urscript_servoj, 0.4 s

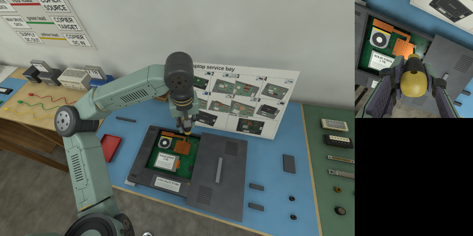R joints -41 111 63 105 62 109 83, 620 -117 1063, 1 0 -100, 39 -92 0, 31. Torso joints 618. Base. Camera 342 -226 1562, 50 25 -83, 28 -95 -12
servoj([-0.7237, 1.9291, 1.0944, 1.8402, 1.0805, 1.8978, 1.4543])
rq_move(190)
set_torso([0.618])
set_base([0.000, 0.000, 0.0000])

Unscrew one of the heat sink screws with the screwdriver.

servoj([-0.7213, 1.9272, 1.0965, 1.8415, 1.0836, 1.8937, 2.2681])
rq_move(255)
set_base([0.000, 0.000, 0.0001])
